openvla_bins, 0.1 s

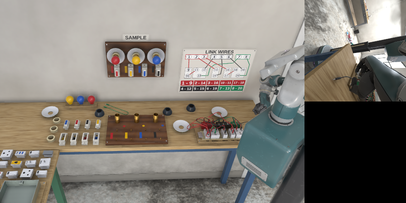R 598 87 1539, -56 76 34, 24 54 -81, 7, tips 18 31 107, 18 63 108, 6 43 74, -10 40 66, -21 39 60. Base. Camera 1916, 3 -78 -63

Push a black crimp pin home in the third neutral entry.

128 128 129 129 122 119 20 128 128 128 128 128 128 128 128 128 128 128 128 128 128 128 128 128 128
